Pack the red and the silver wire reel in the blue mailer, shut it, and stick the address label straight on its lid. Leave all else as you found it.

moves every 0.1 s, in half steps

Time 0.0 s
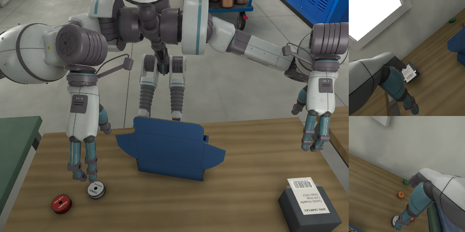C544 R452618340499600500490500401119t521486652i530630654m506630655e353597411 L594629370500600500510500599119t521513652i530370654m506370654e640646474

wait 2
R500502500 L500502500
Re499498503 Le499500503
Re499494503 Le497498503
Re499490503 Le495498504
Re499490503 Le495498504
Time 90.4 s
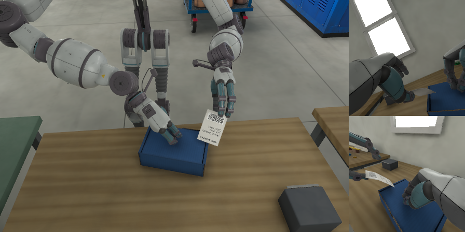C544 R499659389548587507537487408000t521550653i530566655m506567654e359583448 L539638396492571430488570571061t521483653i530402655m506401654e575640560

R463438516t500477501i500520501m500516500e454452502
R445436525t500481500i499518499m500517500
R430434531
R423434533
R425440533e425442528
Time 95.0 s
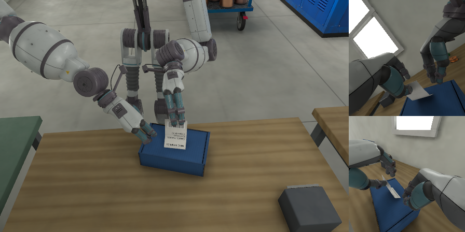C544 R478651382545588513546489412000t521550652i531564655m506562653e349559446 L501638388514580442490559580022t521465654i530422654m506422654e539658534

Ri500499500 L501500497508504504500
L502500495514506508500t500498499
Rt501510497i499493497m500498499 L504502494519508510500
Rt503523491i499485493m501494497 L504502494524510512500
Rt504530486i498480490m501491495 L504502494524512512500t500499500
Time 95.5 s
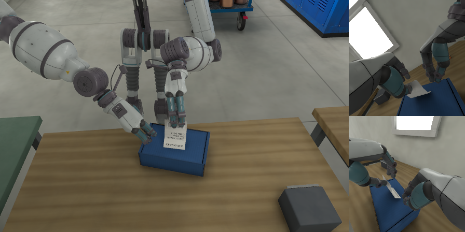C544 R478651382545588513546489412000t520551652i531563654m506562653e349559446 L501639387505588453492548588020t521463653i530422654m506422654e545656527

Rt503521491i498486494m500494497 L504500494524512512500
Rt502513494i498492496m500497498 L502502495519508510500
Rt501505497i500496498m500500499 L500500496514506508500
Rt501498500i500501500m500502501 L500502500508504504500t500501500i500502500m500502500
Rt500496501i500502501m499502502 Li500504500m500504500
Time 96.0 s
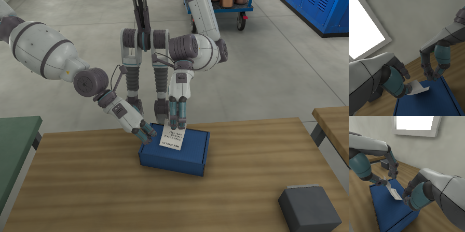C544 R478652382545588513546489412000t520552651i531563654m506562653e349559446 L501640387495594466496534594019t521462653i530422654m506422654e551653519

L501500504i500505500
Rm500501500 L500502504i500505500m500504500
Rt502509497i499493497m501497498 L500504506i500505500m500504500
Rt503522491i499485493m501493496 L498504507i500505500m500504500
Rt504529487i498480490m501490495 L498504507i500505500m500504500
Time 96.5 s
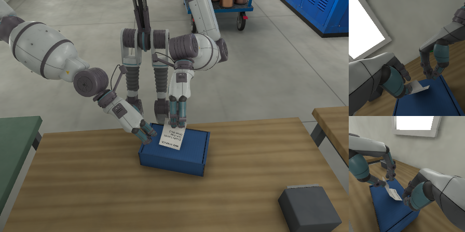C544 R478652382545588513546489412000t520552651i532562654m506562653e349559446 L501640388495594466496534594013t521463653i530430655m506429654e551653521

Rt503520492i498487494m500494497 L498504507i500505500m500504500
Rt502511496i499492497m500497499 Li500504500m500504500
Rt503504498i502496499m500499500 Li500503500m500505500
Rt501496501i500501501m500502501 Lt500496500i500502499m500500499
Rt500494501i500503501m500502501 Lt501490498i500505498m500500499
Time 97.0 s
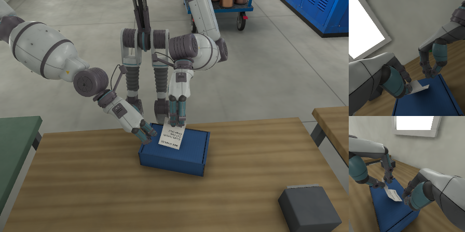C544 R478651382545588513546489412000t520553650i532563654m505562654e349559446 L501641389495594466496534594008t521463653i530435655m506435654e551653522

Lt501484496i500508496m500501498
Ri500501500m500501500 Lt501489497i500505497
Rt502509497i499494497m500497498 Lt500495499i500504499m500503500
Rt504522491i498485493m501493496 Lt501494499i499505499m500503500
Rt505530486i498480490m501490494 Lt501494498
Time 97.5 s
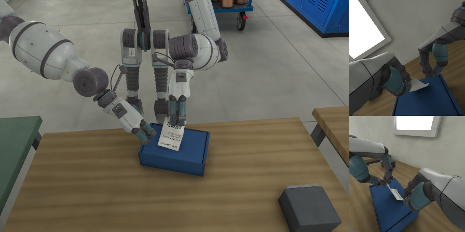C544 R478651382545588513546489412000t520552650i531562653m505562653e349559446 L501641389495594466496534594000t522455652i530439653m506435654e551653522

Rt504523490i499485493m501493496 Lt501491498i499507498m500503499
Rt503515494i501489495m501496498 Li500507498
Rt503507497i502494498m501498500 Lt501490497
Rt501498500i497502501m500500501 Lt501489497i500508497m501504499
Rt500492502i498506502m500502501 L500500500497500499500
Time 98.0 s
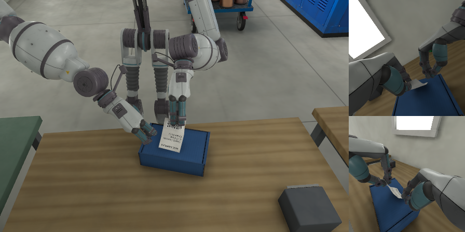C544 R478651382545588513546489412000t519554649i533562653m505563654e349559446 L501641389495594466496534594000t522455653i530440654m506436654e551653522

Rt500493502i499504502 L500498500495500498500t501488497
L500496500490498495500
Rt500500501i499499500m500499500 L497492499484498491500
Rt502514496i499489496m500495498 L496492501481498488500
Rt504527489i498481491m501491495 L496492501479498489500
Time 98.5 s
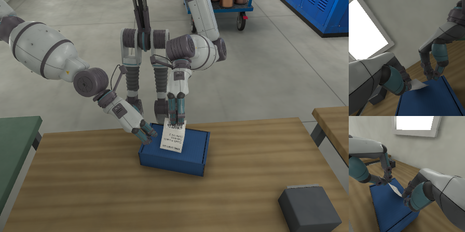C544 R478652382545588513546489412000t520551651i532563654m505563654e349559446 L501639388501590456497544590000t522455653i530440654m506436654e550654526

Rt505528487i498481490m501491495 L496496501477498489500t501487496i499509497m500504498
Rt503518492i496489494m501494497 L497498499476498492500t501485495i499510496m500505498
Rt503508496i498496498m500496498 L500502500476498494500t502484494i499511495
Rt504501499i503498499m500498499 L501506502476498498500e480510550
Rt502493502i501503502m500501501 L500512504477498500500i500508497
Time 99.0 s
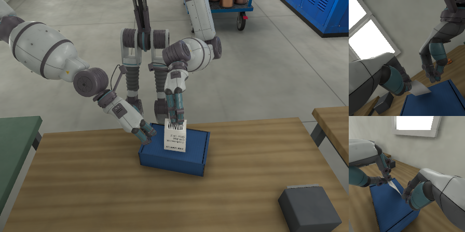C544 R478651382545588513546489412000t518557648i532560653m504563654e349559446 L501638387507579439498562579000t521456653i529443653m506437654e545657536

Rt501490503i500505503m500502501 L500516506478500504500
Ri501505502 L500518506482500504500
L500516504486500503500
Rt501507498i499495498m501497499 L501512504492500501500
Rt503521492i498486493m501493496 L501508502
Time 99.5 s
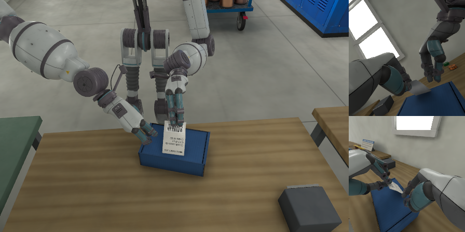C544 R478651382545588513546489412000t519549651i533565655m505565655e349559446 L501641388505569428496572569000t522456653i529442653m506437654e538659547

Rt505531487i497479490m501489494 L501504502498500501500
Rt504522490i498485492m501492495
Rt504513495i500490496m501495498
Rt504506498i502494498m502498500
Rt500496501i497504502m501500500
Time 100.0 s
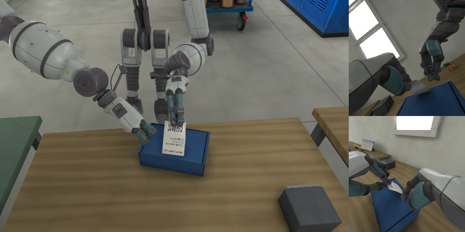C544 R478651382545588513546489412000t519558648i534559653m504563654e349559446 L501642389505569428496573569000t522456653i529442653m506437654e538659548

Rt500490503i499506503m500502501
Rt500490502i500505502 L500502500501502502500
L501502502500502504500
Rt500498501i499499500 L502504506498502505500
Rt502514496i499490496m501495498 L504510511495502504500
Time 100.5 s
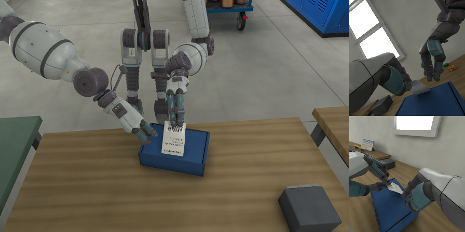C544 R478652382545588513546489412000t518548650i532566656m504565655e349559446 L501642389503569427495573568000t522456653i529442653m506437654e538659549

Rt505527490i498481491m501491495 L504516516495502504500
Rt505528488i498481490m501490494 L503524520495502504500
Rt503517493i496491495m501494496 L503528520
Rt502505498i498498499m502496498 L503532520498500501500
Rt503497500i503500500m502497499 L504530518e486498531
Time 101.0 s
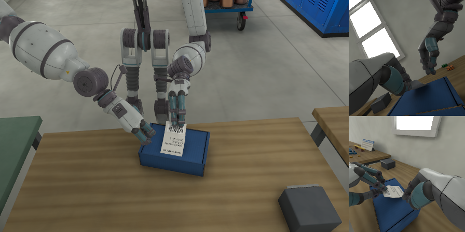C544 R478651382545588513546489412000t518561647i532558652m504564654e349559446 L502648394500566425494575566000t522456653i529442654m506437654e535659559

Rt501490503i501505503m501500501 L503530514e496498523
Rt499487503i501507504m500501501 L502526510e503498514
L501524504e505498509
Rt499489503i502507502 L500516500e507498502
Rt499489502 L500510500e504498500
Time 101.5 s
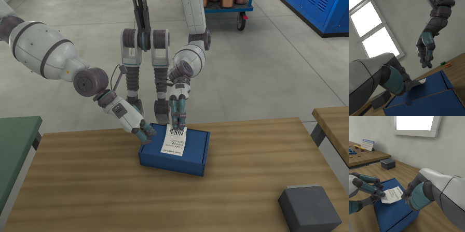C544 R478651382545588513546489412000t518558647i532559654m504563654e349559446 L502654396500566425494575565000t522456653i529442654m506437654e535658562

Rt499489502i503508502 L500510500
Ri502507502
Rt501506499i501500500m500498499
Rt504520493i499491495m501493496
Rt502489503i499505501m501501500
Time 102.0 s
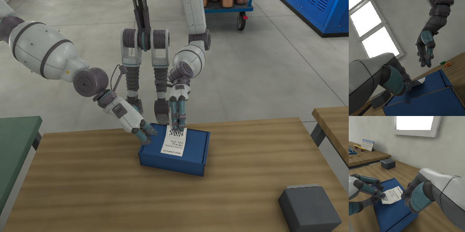C544 R478652382545588513546489412000t518554648i534559654m504563654e349559446 L502656396500566425494575566000t522456653i529442654m506437654e535658562

R502500499t501488504
R510502498t500489504
R520504497t500497502i499502501
R534508494t501501501i499500500
R548510491m500499500
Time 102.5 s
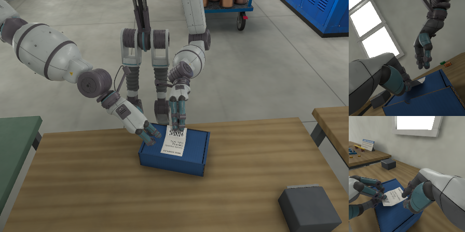C544 R482652382545588513546489412003t519542652i532566656m505565655e352561445 L502655396500566425494575566000t522456653i529442654m506437654e535658562

R560514490t502503501i499499500
R560516488i499500500e555518481
R554518490t501503500i499499499e552516485
R545518494498500501500t501504500e541522491 Lt503483494i500507497m500505497
R530524499t501505500i499502500e528528496
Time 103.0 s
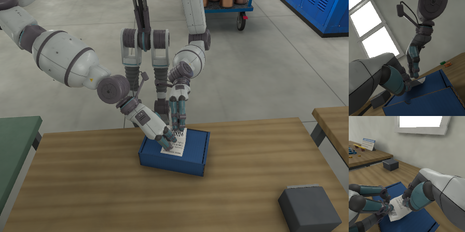C544 R496657379545589513547489412000t520546653i530561654m505565655e365565440 L502655396500566425494575566000t522456653i530442654m506437654e535658562

R517522500e515526501
R506518498500500500500t501503499i500502500m501499499e507520502
R502514499t501504499i500501500
R500514500
Rt501504499 Lt502488497i499504499m501503499
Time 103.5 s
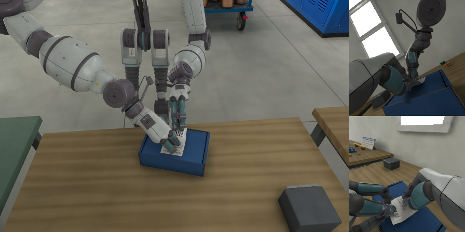C544 R499660379544589513547489412000t520547653i530561654m506563653e368569440 L502655396500566425494575566000t522456653i530442653m505438654e535658562

R499512503i501502500 Lt500497499i500501500m500501500
Rt501504498i501502500 Lt500501500i500499500m500499500
hold
Ri500502500 Lt500501500m500499499
Lt500501500i500499501m500498500
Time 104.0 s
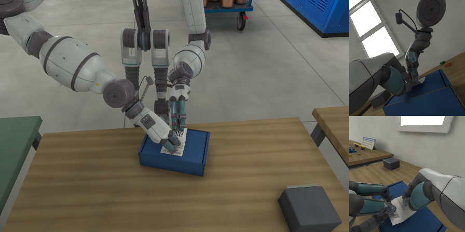C544 R499660379544589512547489412000t520547653i530561654m506563653e368569440 L502656396500566425494575566000t522457653i530440654m506436654e535658562

Rt500503499 Lt500504500i500496501m500496500
Ri500503500 Lt500508500i500489501m500490501
Lt500511500i500482502m500488501
Ri501503500 Lt500510500i500486501
Ri501503500 Lt501507500i500493500
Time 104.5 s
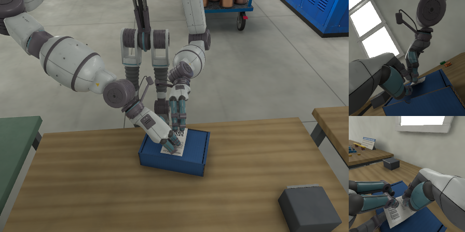C544 R499660379544589512547489412000t520547653i530560654m506563652e368569440 L502656396500566425494575566023t521468653i530424656m506424655e535658562

Ri501503500
Ri500503500
Ri500503500 Lt501500500
Ri500503500 Lt501499500
Lt501498501
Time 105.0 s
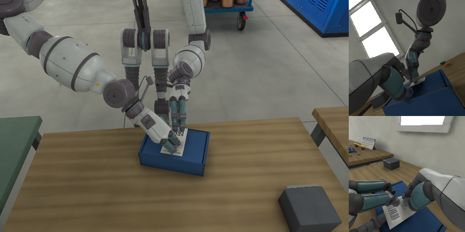C544 R499660379544589512547489412000t520547653i530560654m506563652e368569440 L502656396500566425494575566027t521470653i530423655m506423655e535658562

hold
Lt501497501
Lt501497500
hold
Rt502510497i500499498m500498500 Lt501498499
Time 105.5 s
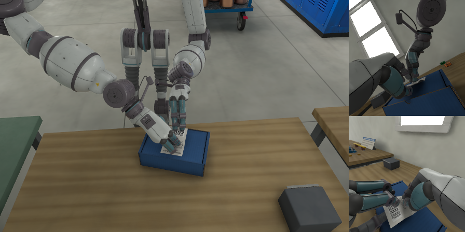C544 R499660379544589512547489412000t520547653i530560654m506563652e368569440 L502655396500566425494575566024t521467654i530423655m506423655e535658562

Rt503522491i499490494m500494498 L500500500
Rt505533485i499481489m500490496 L501500504
L501498508t501500500
Rm501492497 L502496512
Rt507530487i501479490 L504496518
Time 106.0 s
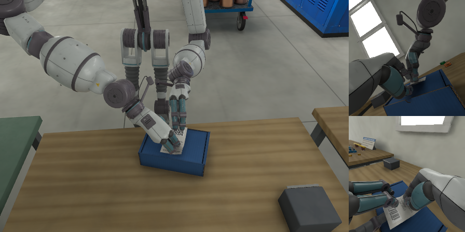C544 R499660379544589513547489412000t518552651i527562653m506560651e368569440 L503655397500566425494575566022t523465653i530423655m506423655e535658564

Rt507530487 L507496523t499500500
L506498521
Rt504522490i499484493m500495498 L504500518t499499500
Rt503515493i499489495m499498499 L502500512t499498501
Rt501508497i498495498m499501501 L501500508t499497501
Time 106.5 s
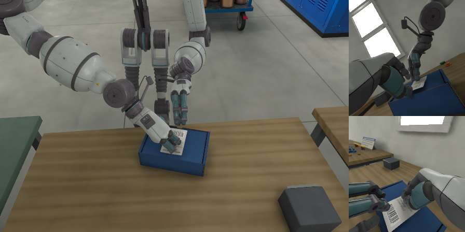C544 R498660379544589513547489412000t521553651i533561654m507560652e368569440 L504654402500566425494575566022t522465653i530423655m506423655e536656569

Rt500501499i497500500m499503502 Lt500497500
Rt500497501i499503501m499504503
Rt500497500m499505503
Ri500501500
hold
Rm499504503
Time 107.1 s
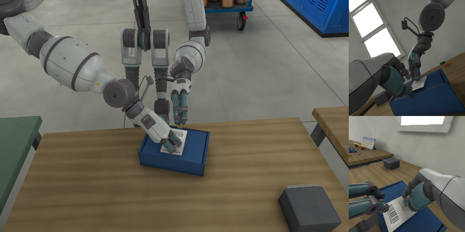C544 R499660379544589513547489412000t520549651i531565655m506560652e368569440 L504654403500566425494575566018t522462653i530423655m506423655e536656570

Ri500499500 L501502497
Rt499500500 L501504497
Rt500506499i499495498m500502502
Rt500511497i499492497m500501501
Rt500503499i499498499m500503502
Rt499499500i500501500m500504503
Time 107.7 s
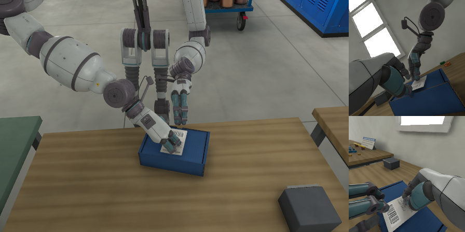C544 R499660379544589513547489412000t520550651i531563654m506560651e368569440 L504655403500566425494575566018t522462653i530423655m506423655e535656570

L504498500t500503500i500497500m500497500
L510496503t500506500i500493500m500493500
R499502503i500499500 L520490507t500509500i500490500m500490500
R500486506 L535484513t500511500i500489500m500489500
R505480526 L549474511t500511500i500489500m500489500
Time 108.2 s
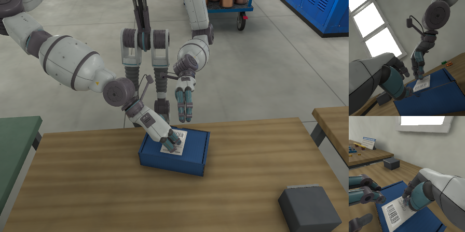C544 R499658380544589513547489412000t519549651i531564655m506564654e367569441 L509652405500566425494575566041t522472653i530412655m505411655e540655571

R511484551 L561468509t500512500i500489500m500489500e570474506
R510504556t501512496i499491496m500496498 L569470506e579470500
R505518530t503524490i498483492m501492495 L573468496e581468493
R502524506t504527488i498481491m501491495 L576468486e579466488
R501522497t503519492i499487494m501494497 L578468481e577462484
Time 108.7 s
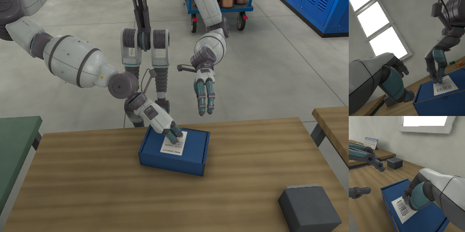C544 R500660388544589513547489412000t518553650i529562653m506562653e363575444 L528643404500566424494575565059t521482653i530402655m505402655e560647570

R501510504t502511496i500492497m500497499 L575474484e570464488
R500488511t501503499i501497499m499500501 L566476488e560466490
R504480528t500496501i499502501m499502501 L550480490
R510482550t500496501i500502501 L535482491
R512504555e488530513 L518494497
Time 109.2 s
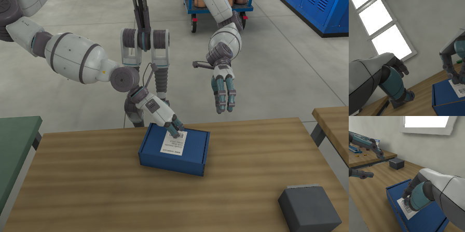C544 R502658396544589513547489412000t518550651i531564655m505564654e361577445 L542638401500566425494575566060t521482653i530402655m505402655e575638568

R506520532e496528508 L506496500
R502522506t502511496i499492496m501496498e501516504
R499522498t504524490i498484492m501492496e503512503
R502506499t505530486i498481490m501490495e504502500
R504488500t504521491i498487494m500493497e503490497
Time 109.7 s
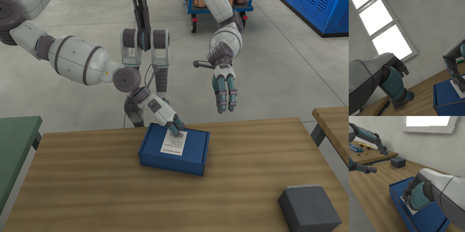C544 R503660397544589513547489412000t517554650i529561653m505562653e361581446 L542637401500566425494575566060t521482653i530402655m505402655e576638567

R516480498t503513495i499492497m500496499e512486491 L500502500
R534482494t503506498i502496499m501498500e527492488
R534500494t501498500i498502501m501501501e533504490
R520516497t500494501i499504501m500502500e520512497
R504524499i500503501m500502500
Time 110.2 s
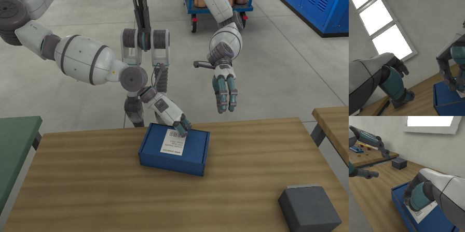C544 R508660396544589513547490412000t518551650i531563654m505564654e366580444 L542637401500566425494575566060t521482653i530402655m505402655e576638567

R498522501t500496501
R497504497t501504499i500497499m500499500
R497488493t503518494i499487495m500495498
R495480474t505529488i498480491m501490496
R489480449t504525489i497483492m501491496e511456483
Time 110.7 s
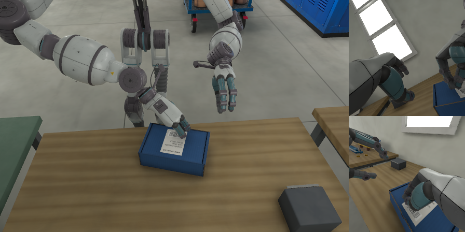C544 R508658393544589513547489412000t516554650i526562654m505563654e366579444 L542637401500566425494575566060t521482653i530402655m505402655e576638567

R488498447t504516493i501488494m501495497e516464485
R493514471t505509496i505492497m501497498e512490493
R498526494t504502499i505498499m501500500e507514502
R499522503t501494501i500504501m500502501e503518503
R499504498t500494502i500504502
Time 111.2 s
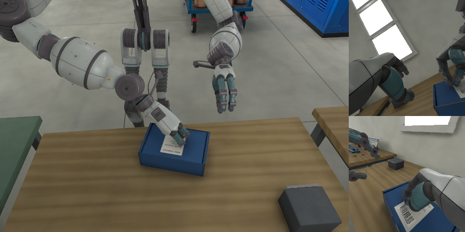C544 R506660387544589513547489412000t519552650i532564654m505563653e369576442 L542637401500566425494575566060t521482653i530402655m505402655e576638567

R499488492t500495501
R495480474i499500500
R491482448t502511496i499491496m500497499
R488500447t504524491i498483492m501492496e524460485
R495514470t505529487i498481490m501490495e518486491
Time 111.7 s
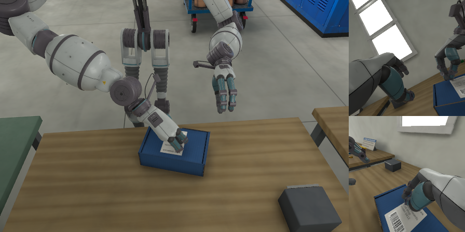C544 R504658378544589513547489412000t519554649i532561653m505562653e372569439 L542637401500566425494575566060t521482653i530402655m505402655e576638567

R497522493t500488503i499505502m500503502e508510499
R501522502t500489503e503518503
R498514501t502491503e501514504
Rt500496501e501512502
Rt500499501
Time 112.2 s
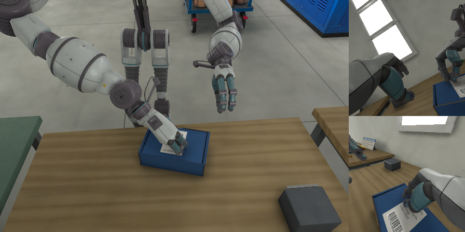C544 R504660378544589513547489412000t519545652i531566655m505561652e373570439 L542637401500566425494575566060t521482653i530402655m505402655e576638567

R501514502t501500501i500499500m500504502
hold
Rt501502501
Rt501503500i499499499m500504503
Rt501504500 L501498497
Rt501504500
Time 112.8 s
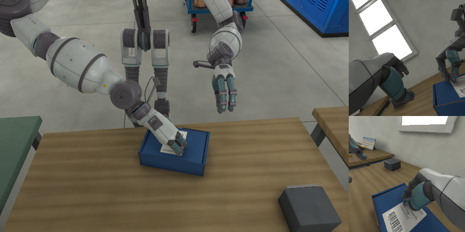C544 R504660377544589512547489412000t520547653i530565655m506561652e373570439 L542637401500566425494575566060t521482653i530402655m505402655e576638567

Rt501504500
R501512502t501504499i500496499m500503502
Rt502517493i499487495m500498500
R501508502t502520492i499486494m500497499
R499494503t501511496i499492497m500499501
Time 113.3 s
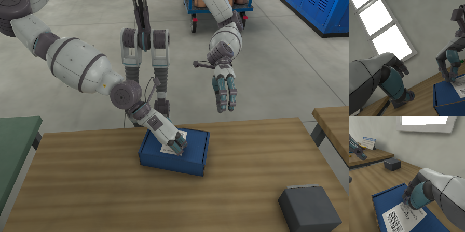C544 R504660377544589513547489412000t520551652i530563654m506561651e373570439 L542637401500566425494575566060t521482653i530402655m505402655e576638567

R493480505t501503499i500497499m500502502
R472476506t501499500i501500500m500503502 L500498500
R450482510e455480511
R443498513i500499500m500501501e452488514
R453506511e460496513
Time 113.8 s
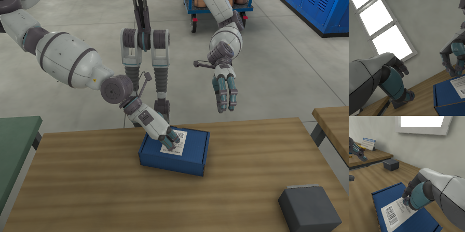C544 R496656379544589512547489412000t520549652i531564655m506564654e364567441 L542636401500566425494575565060t521482653i530402655m505402655e576638567

R473520508e479506508
R492524501t501505498i499496498m500499499e497510503
R502522499t501502499i499499499m500500499e506512500
R502514499e504508500
R500496506t501501500i500499500m500501501e496500501
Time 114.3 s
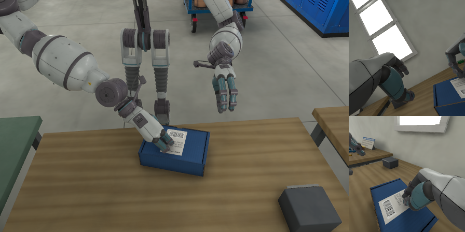C544 R493660380544589513547489412000t520549652i530564654m506562652e362569442 L542637401500566425494575566060t521482653i530402655m505402655e576638567

R502480516e488496502
R508480540e478512510
R512492555e477530517
R510510543t501502500e487536516
R505522519e499526509
